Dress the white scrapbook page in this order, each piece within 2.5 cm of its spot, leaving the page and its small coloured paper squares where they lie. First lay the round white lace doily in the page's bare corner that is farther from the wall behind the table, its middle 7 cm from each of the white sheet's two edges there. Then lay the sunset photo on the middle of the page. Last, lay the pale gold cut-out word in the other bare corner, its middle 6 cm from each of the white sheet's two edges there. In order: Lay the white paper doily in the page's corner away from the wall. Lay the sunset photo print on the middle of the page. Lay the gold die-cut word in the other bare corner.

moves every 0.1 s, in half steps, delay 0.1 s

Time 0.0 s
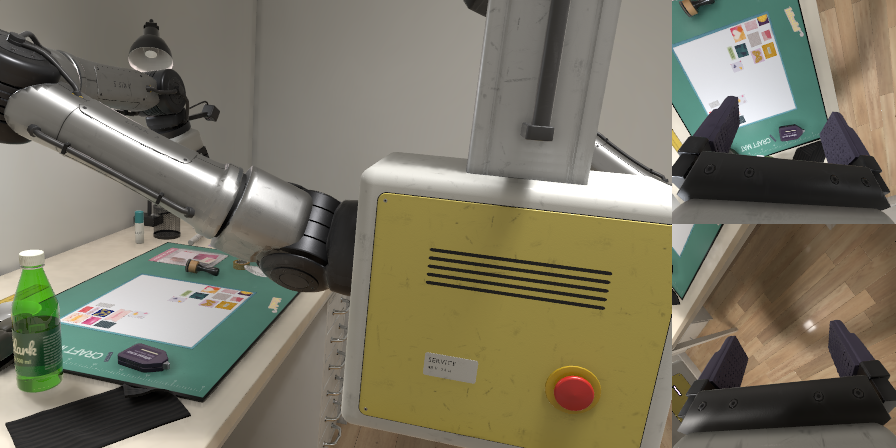C514 R583552508453587515568525569094e660552456 L438549494526591532574503433094e409505399

hold
R500496500 L500496500
R500488500e500488500 L500488500e500488500
R500476500e500476500 L500476500e500474500
R500464500e500464500 L500464500e500462500
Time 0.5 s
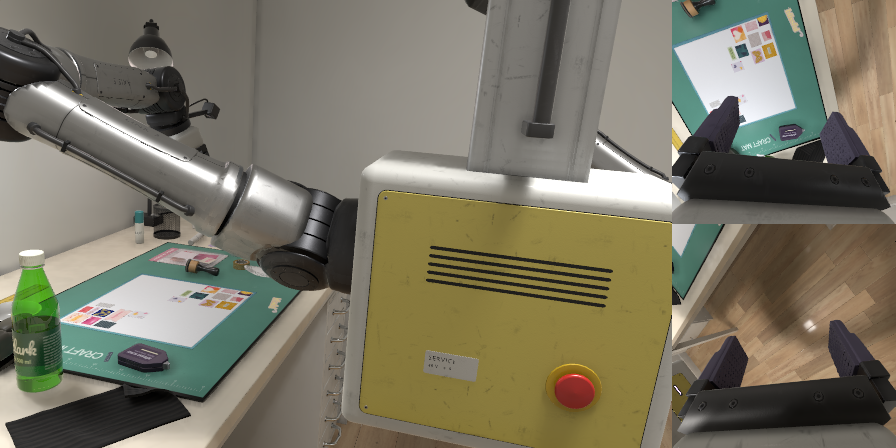C514 R583550508453587515568525569094e660550457 L438546494526591532574503433094e410503399

R500456500e500456500 L500456500e500458500
R500446500e498448502 L500446500e500454500
R500446500e498448502 L500446500e500452500
R500448500e500450500 L500448500e500452500
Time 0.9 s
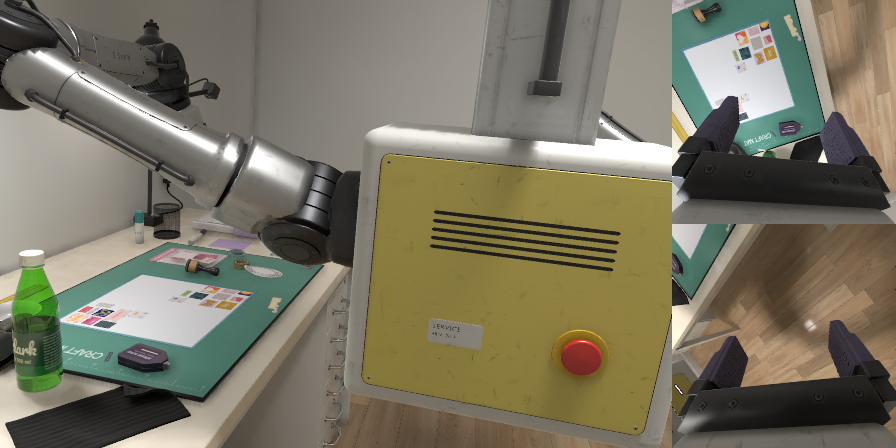C514 R583539508453587515568525569094e660540457 L438536494526591533574503433094e410494399

R500454500e500454500 L500454500e500454500
R500454500e500454500 L500456500e500454500
R500454500e500454500 L500456500e500454500
R500454500e500454500 L500454500e500454500
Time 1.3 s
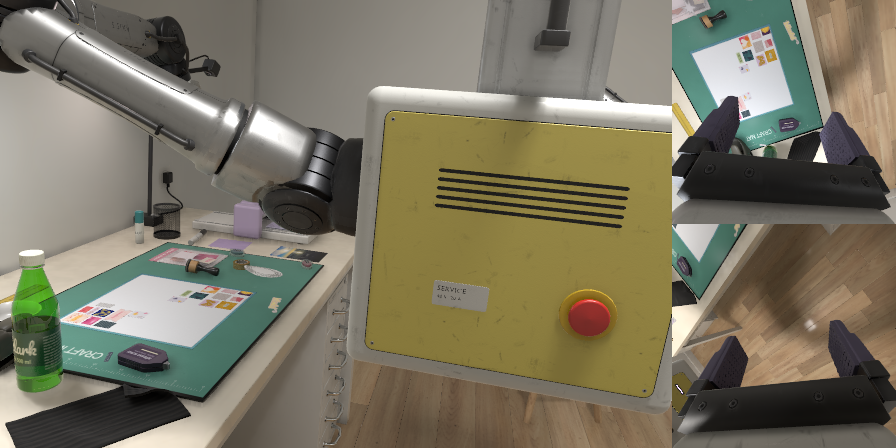C514 R583530508453587515568525569094e660530457 L438527494526591532574503433094e410484399

R500456500e500456500 L500454500e500454500
R500456500e500456500 L500456500e500454500
R500454500e500454500 L500454500e500454500
R500454500e500454500 L500456500e500454500
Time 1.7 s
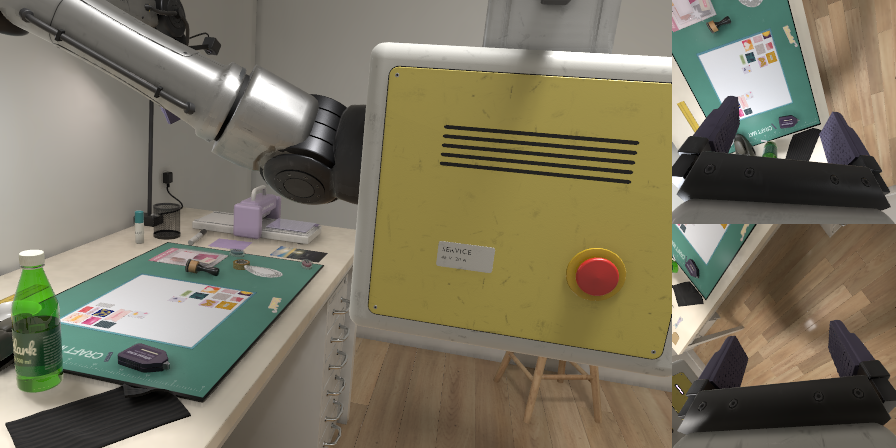C514 R583520508453587515568525569094e660521457 L438517494526591532574503433094e410475399

R500454500e500454500 L500452500e500454500
R500456500e500454500 L500456500e500454500
R500456500e500456500 L500456500e500456500
R500458500e500458500 L500460500e500456500
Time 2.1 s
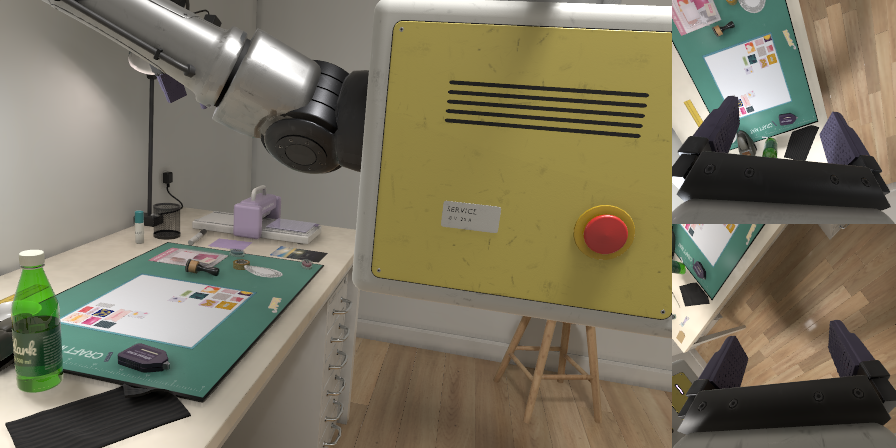C514 R583511508453587515568525569094e660512457 L438508494526591532574503433094e410465399

R500464500e502460498 L500464500e500458500
R500476500e502470498 L500476500e498466500
R500488500 L500488500e498482500
R500498500
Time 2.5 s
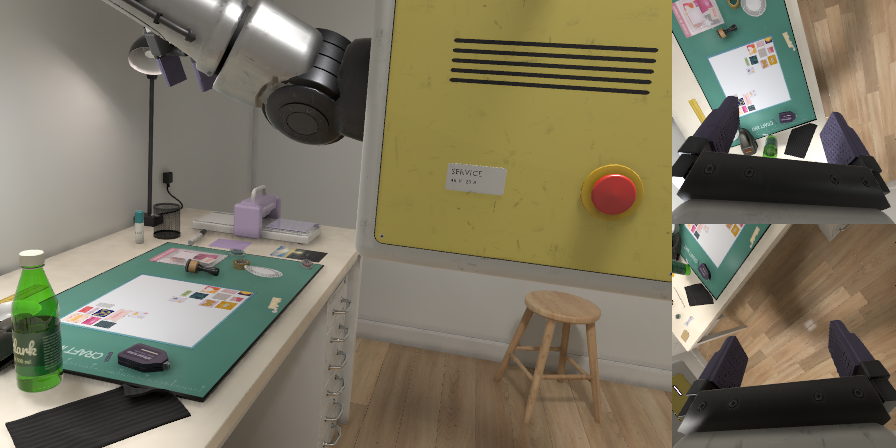C514 R583506508453587515568525569094e660506456 L438503494526591532574503433094e409459399

hold
hold
hold
B500500501
B501500504
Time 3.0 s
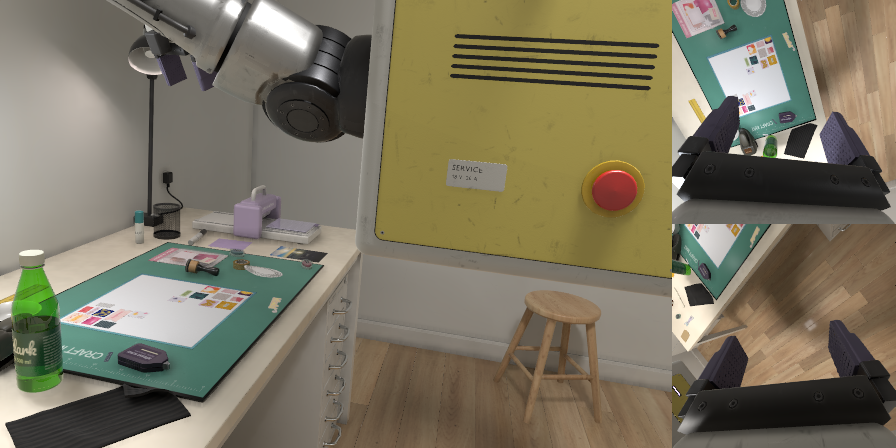C514 R583506508453587515568525569094e660506457 L438503494526591532574503433094e409459399

B503500510
B505500517
B506500524
B508500530
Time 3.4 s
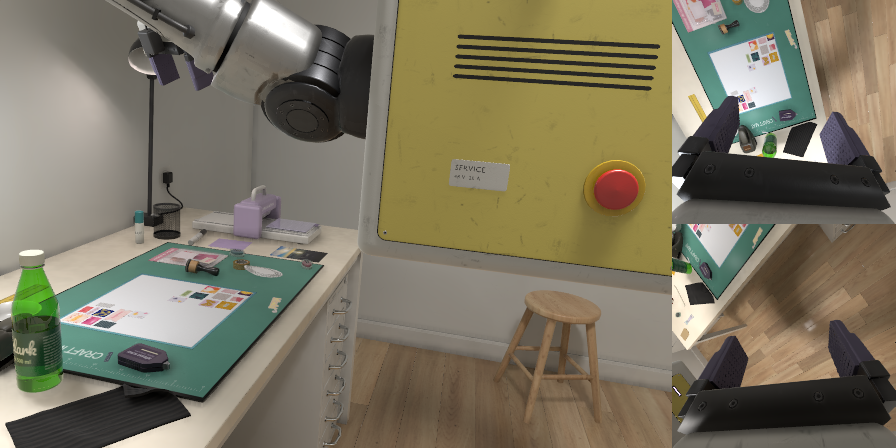C514 R578506511452587513565525572094e657506463 L434503490524591534577503436094e409459394

B510499536
B512499542
B513499547
B515498553
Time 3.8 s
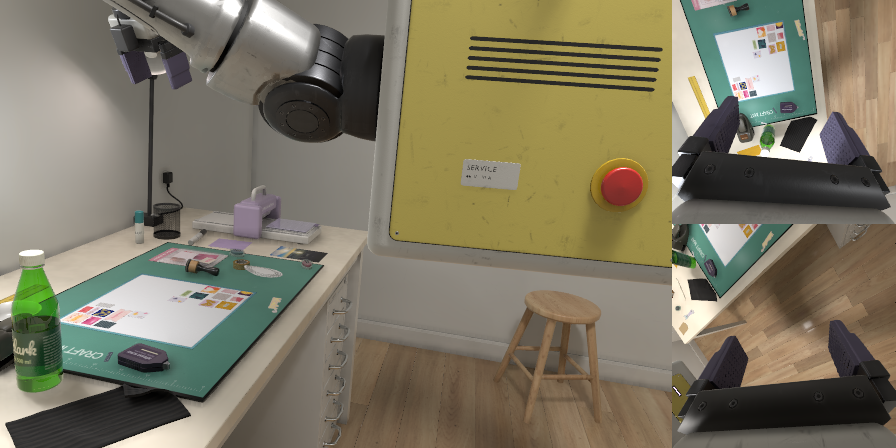C514 R565506518451587507557525579094e649506479 L424503481520591536583503445094e410459383

B518497558
B520496563
R500498502 B522495567
B523493572
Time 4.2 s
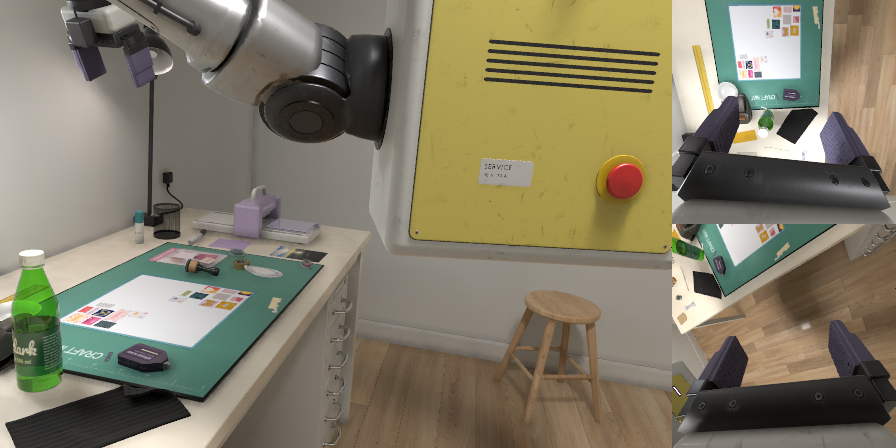C514 R544506526451587498542525587094e634506503 L412503466514591539592503460094e416459366

B525491576
B526489580
B527487582
B528485585
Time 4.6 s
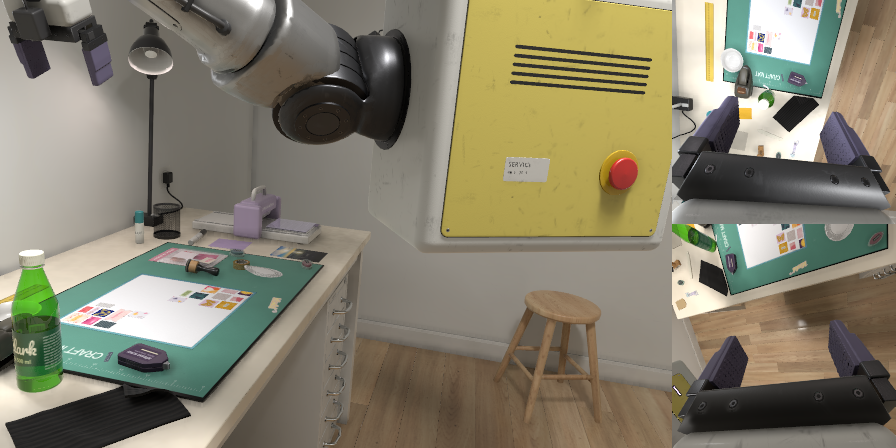C514 R519506532452587487521525594094e612506530 L403502444505591541598503482094e429459348

B529483587
B528480589
B527477590
B526476591
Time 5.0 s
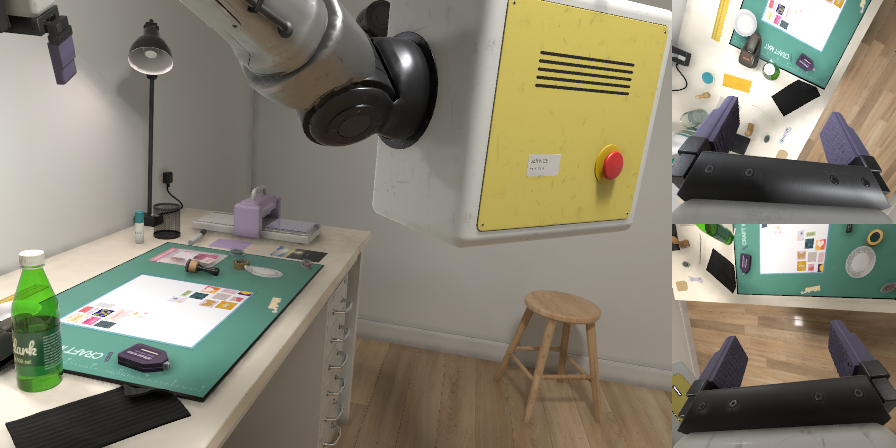C514 R493506533457587476497525597094e583506554 L403503419494591541600503507094e452459332

B525474591
B523472591
B521471591
B519471590
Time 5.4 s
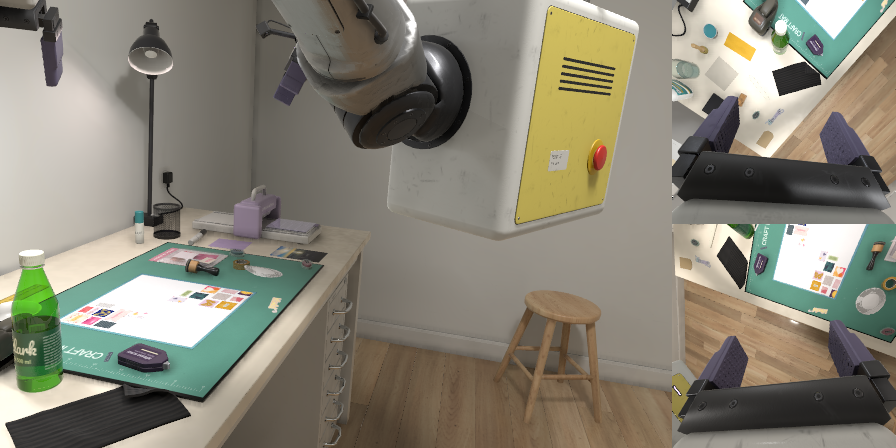C514 R470506527465587466473525593094e552506570 L413503393484591538595503532094e483459322

B516471588
B513471586
B511472584
B509473581
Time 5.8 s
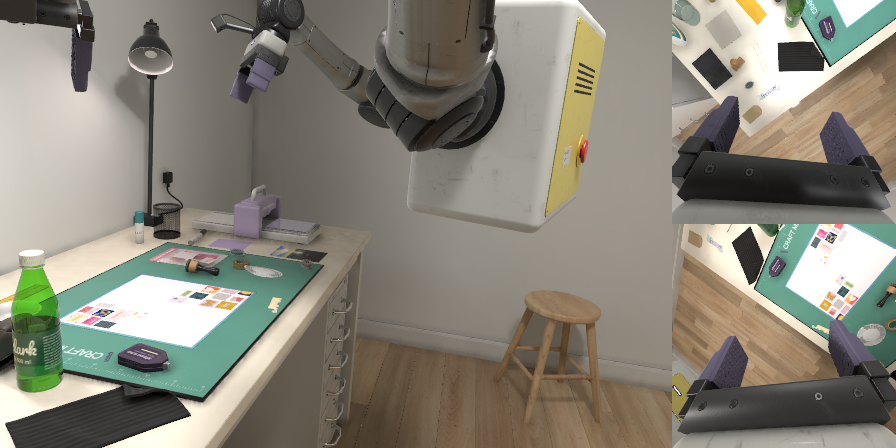C514 R454506515474587458451525583094e523506577 L432503371475591533584503555094e516459319

B507474578
B505475574
B503477570
B502480565
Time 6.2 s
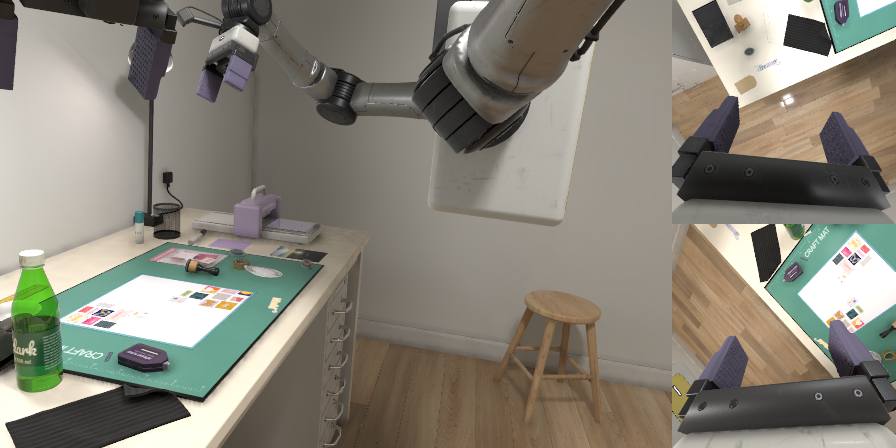C514 R445506500484587454434525571094e500506575 L454503355468591527570503571094e548459322

B501482561
B500484556
B499486551
B499488545
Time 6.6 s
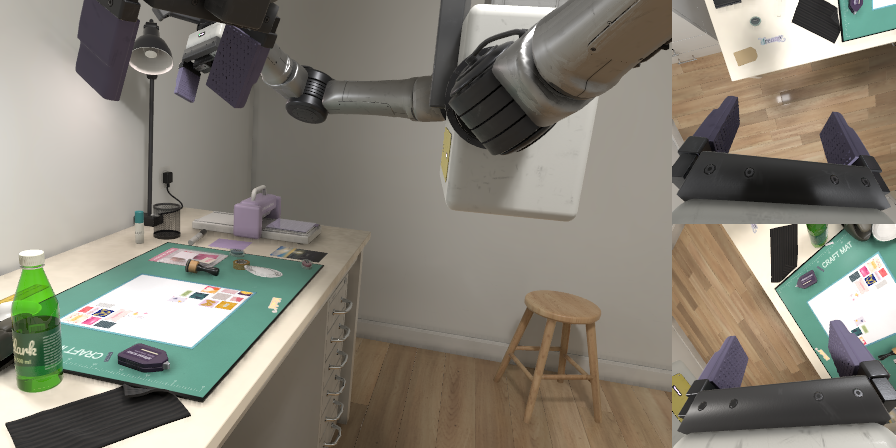C514 R442506486491587452423525559094e483506569 L474503344464591522558503582094e572459327

B499490539
B498491533
B498493527
B499495521
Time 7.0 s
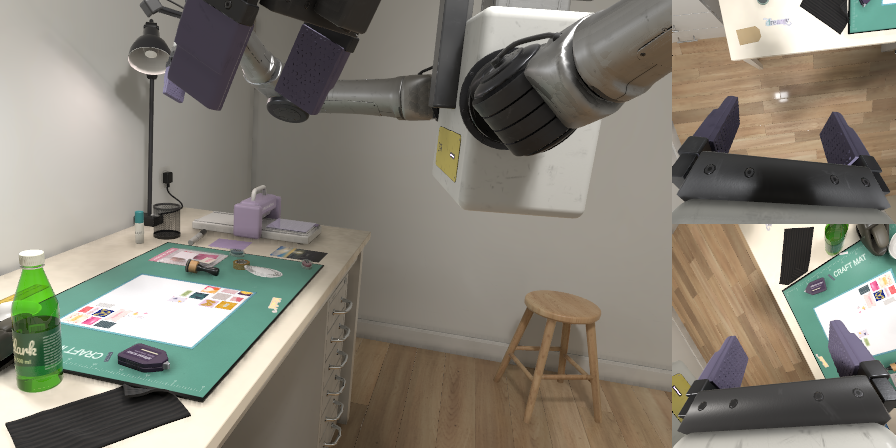C514 R442506477496587451418525551094e475506564 L488503339463591518549503587094e587459332

B500497514
B500499507
hold
hold
